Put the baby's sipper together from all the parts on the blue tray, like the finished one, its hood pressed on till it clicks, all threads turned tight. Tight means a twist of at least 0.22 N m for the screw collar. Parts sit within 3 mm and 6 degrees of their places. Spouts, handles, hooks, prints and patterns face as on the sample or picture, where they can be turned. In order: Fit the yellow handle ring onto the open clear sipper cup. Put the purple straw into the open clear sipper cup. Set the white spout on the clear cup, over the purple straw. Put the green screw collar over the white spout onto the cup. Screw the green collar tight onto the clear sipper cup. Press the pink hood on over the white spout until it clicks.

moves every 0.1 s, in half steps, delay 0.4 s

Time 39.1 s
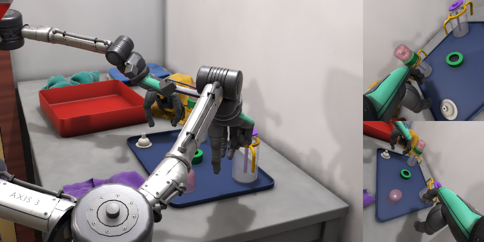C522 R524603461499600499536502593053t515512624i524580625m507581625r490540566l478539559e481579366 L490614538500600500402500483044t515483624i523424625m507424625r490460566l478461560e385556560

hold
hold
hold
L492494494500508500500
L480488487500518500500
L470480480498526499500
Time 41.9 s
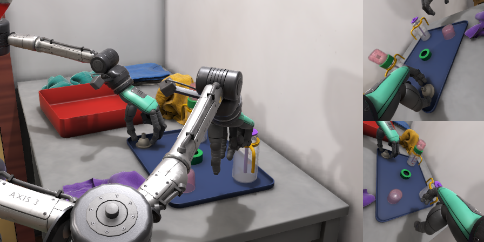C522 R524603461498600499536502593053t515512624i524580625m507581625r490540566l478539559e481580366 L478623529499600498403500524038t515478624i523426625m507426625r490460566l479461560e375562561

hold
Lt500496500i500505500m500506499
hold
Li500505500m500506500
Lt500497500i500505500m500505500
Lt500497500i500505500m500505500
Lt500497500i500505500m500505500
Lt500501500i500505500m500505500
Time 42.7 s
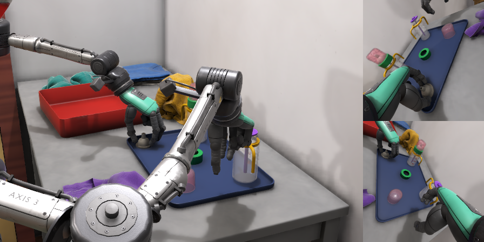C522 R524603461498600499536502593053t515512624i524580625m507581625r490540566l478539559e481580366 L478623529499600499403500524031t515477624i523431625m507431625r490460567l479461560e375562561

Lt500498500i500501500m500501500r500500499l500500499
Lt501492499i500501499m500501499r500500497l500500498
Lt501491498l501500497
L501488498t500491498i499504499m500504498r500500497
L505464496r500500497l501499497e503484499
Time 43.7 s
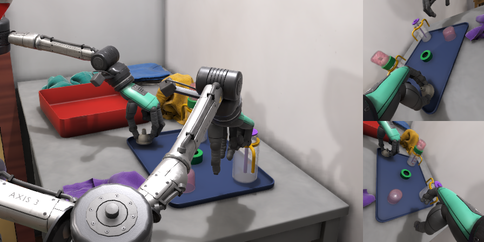C522 R523603461498600499536502593053t515512624i524580625m507581625r490540566l478539559e481580366 L479617528500600499403500524023t515474624i523435625m507436625r490460562l479460555e377559561

L576454443i500504499r500499499l500499499e588470465
L578456444e581470460
L578454444e581472453
L578456444m499504499r499499499l500499499
L579456442
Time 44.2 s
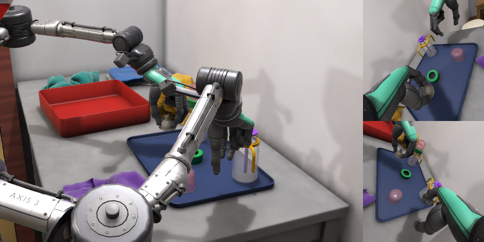C522 R524603461498600498536502593053t515512624i524580625m507581625r490540566l478539559e481580366 L498603515499600499403499524024t515474624i524436625m507436625r490460559l479460553e398552555

L576458443
L576456443
L578458444e571486418
L582464442500502500500e570490402
L572480449
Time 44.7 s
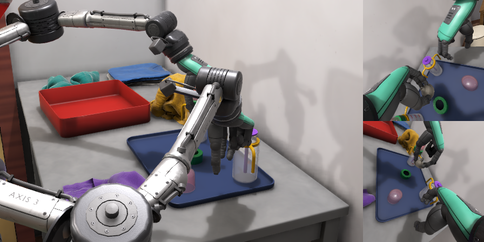C522 R524603461498600498536502593053t515512624i524580625m507581625r490540566l478539559e481580366 L519592500499600498403499524023t515474624i524436625m506436625r490459558l478459552e419547541

L551508462
L528522480
L511520495
L503508502
hold
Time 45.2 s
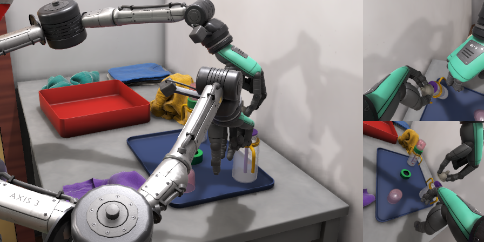C522 R524603460498600499536502593053t515512624i524580625m507581625r490540566l478539559e481580366 L538586487498600498403498525023t515474624i524436625m506436625r490459558l478458552e435547519

hold
hold
hold
hold
L500516500
L503528499498500499500
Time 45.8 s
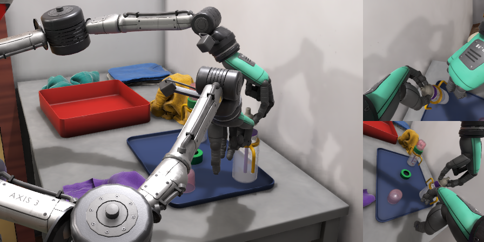C522 R524603461498600499536502593053t515512624i524580625m507581625r490540566l478539559e481580366 L539589486499600499403499525023t515474624i524436625m506436625r490459558l478458552e436548517

L502528501
L502514501
hold
L498500499
hold
hold
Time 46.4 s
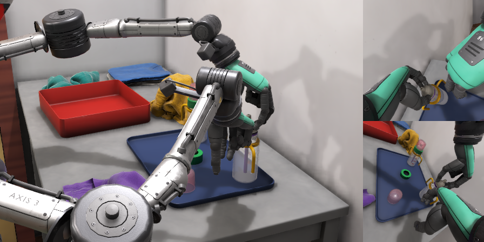C522 R524603461498600499536502593053t515512624i524580625m507581625r490540566l478539559e481580366 L540594486499600498403500525023t515474624i524436625m506436625r490459558l478458552e436551518

hold
hold
hold
hold
hold
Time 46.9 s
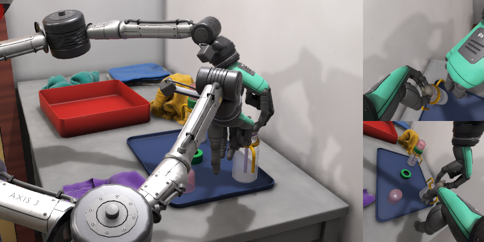C522 R524603461498600499536502593053t515512624i524580625m507581625r490540566l478539559e481580366 L540594486499600498403500525023t515474624i524436625m506436625r490459558l478458552e436551518

Rt500496500i500505500m500504500 Lt500495499i499503499m500502499r500499500
Rt500493500i500509500m500508500 Lt500499500i500501500m500501500r500499500
L500500500500498500500t500501500i500499500m500499500r500501500
Rt500496500 Lt500501500i500498500m500498500r500501500
Lt500502500i500498500m500498500
L498496499t500503500i500497500m500497500
L498474499t500506500i500492500m500492500r500500502l500501501
L498452503497500501500t500504500m500492500r500500504l501502503
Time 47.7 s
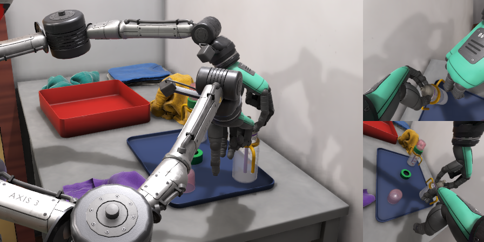C522 R524603461498600499536502593067t515506624i524588625m507588625r490540566l478539559e481580366 L540594486499600498403500524026t515476625i524435626m506435625r490459558l478459552e436551518

L491446511487492498500l501502503
L481456521476484496500r500500502l501501505
L473466530470480495500r500500502e461490566
L468474534467480495500r500500502l500500503e454494570
L465476534467480495500r500500502l500500502
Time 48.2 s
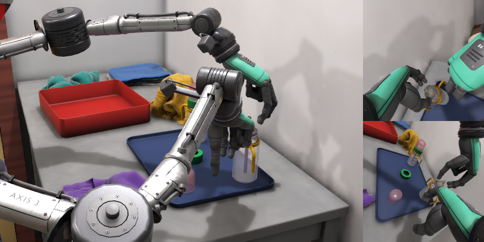C522 R524603461498600499536502593068t515505624i524589625m507589625r490540566l478539559e481580366 L539587486499600494402500522040t515481625i524426626m506426625r490459561l479460554e435548519

L464480536467480495500r500500502
L464482536467480495500r500500502
R498498503 L464482536467480495500t500499500
R493500522500498500500 L462484535469480496500r500500501
R487502544499496497500 L461486537469480496500
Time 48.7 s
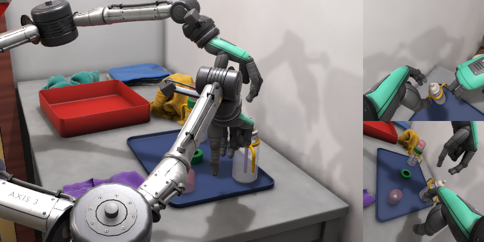C522 R524603461498600499536502593068t515505624i524589625m507589625r490540566l478539559e481580366 L531579494508594467400509502041t515481625i524426626m506426626r490459564l479461559e423548537

R482504567499494497500 L463486538467480495500e441508542
R475504584501494498500e513494564 L463486538467480495500e439510538
R472506592500494500500 L462486535467480495500
R472506597501494498500 L462488535469480496500
R472508597501494498500 L462486535470480495500
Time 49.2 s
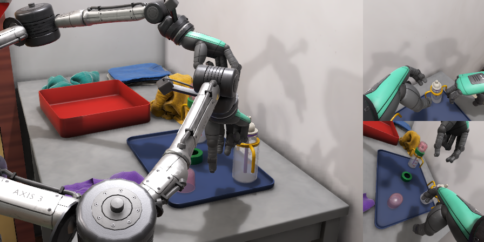C522 R521604469499600498534502594068t515505624i524589625m507589625r490540566l478539559e482580373 L522575502520581444403511480040t515481625i524426626m506426626r490459566l479461559e408551550

R473510595501492498500 L462486535470482495500
R473514595501492498500 L463488533467482495500
R475520589501494498500 L463490533469480496500
R479532568501496498500 L467490528473482497500
R487538542501496498500e491508532 L474490521479486496500
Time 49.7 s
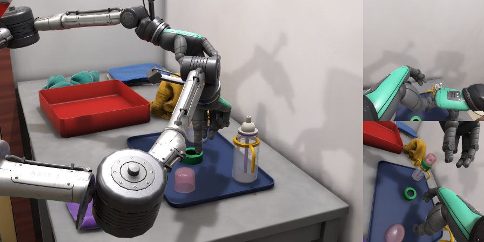C522 R514606494500600498528502596068t515505624i524589625m507589625r490540566l478539559e483579394 L513570511536561429409507460040t515481625i524426626m506426626r490459566l479461559e392555558

R495530518e495506511 L485494512487492498500
R499516504 L492498504493498500500
R501506498
L500500500500500500500
hold
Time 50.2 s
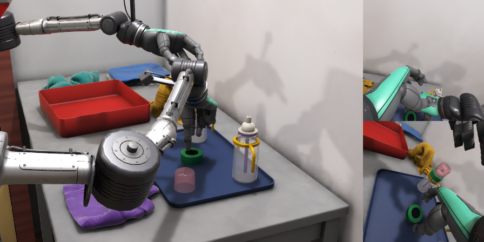C522 R510613509501600498523502597068t515505624i524589625m507589625r490540566l478539559e481580407 L506568518548544424415500447040t515481625i524426626m506426626r490459566l479461559e380558561

hold
hold
R500516500t500503500i500497500m500499500
R500532500503502499500t500507500i500495501m500497500r500500498l501501498 L498498499
R498538499t500502500i500498500m500499500r500499500l501500500
R498532499500500500500t500499500m500499500r500500501l500500501
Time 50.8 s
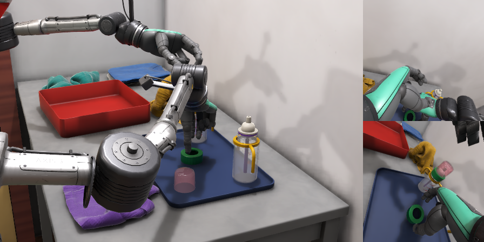C522 R510614509501600498524501597068t515505624i524589625m507589625r490540566l478539559e480580407 L506567518548543423415499447040t515481625i524426626m506426626r490459566l479461559e380558561

R499522502r500500501
R499514502i500501500
R498506499
hold
hold
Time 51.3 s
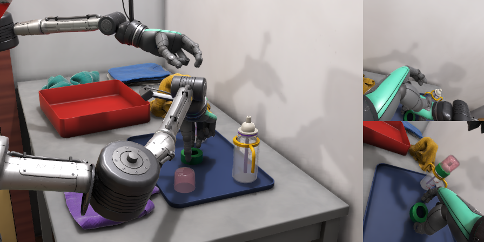C522 R510622509501600499524501597063t515508624i524586625m507587625r490540566l479539559e480584406 L506567518548543423415499447040t515481625i524426626m506426626r490459566l479461559e380558561

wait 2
Lt500501500i500498500
Lt500508501i500491502m500495501r500500503l500501501
R500500500 Lt500519501i498483501m500484501r499499525l501502515
Lt500526499i497475499m499476501r497474551l499490538
Lt500523497i498478497m498476499r497445550l494459546
